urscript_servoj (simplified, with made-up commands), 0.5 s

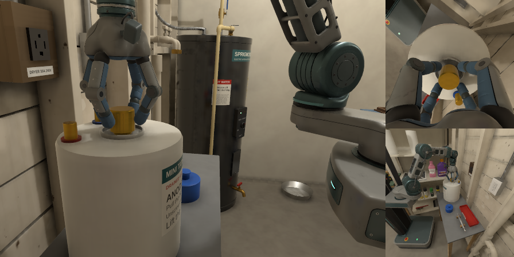R joints 20 -61 27 78 0 74 35, 551 224 288, 0 0 -100, 100 9 0, 55, tips 0 -37 158, 37 0 158, 0 37 158, -37 0 158. Torso joints 583. Camera 262 591 399, 36 -89 -29, -92 -38 4
servoj([0.3567, -1.0567, 0.4759, 1.3663, 0.0058, 1.3001, 0.6066])
rq_move(168)
set_thumb([0.000, -0.037, 0.158])
set_index([0.037, 0.000, 0.158])
set_middle([0.000, 0.037, 0.158])
set_ring([-0.037, 0.000, 0.158])
set_torso([0.583])

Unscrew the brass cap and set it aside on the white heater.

servoj([0.3026, -0.9890, 0.4484, 1.4102, 0.0019, 1.2863, 1.4947])
set_thumb([0.000, -0.036, 0.158])
set_ring([-0.036, 0.000, 0.158])
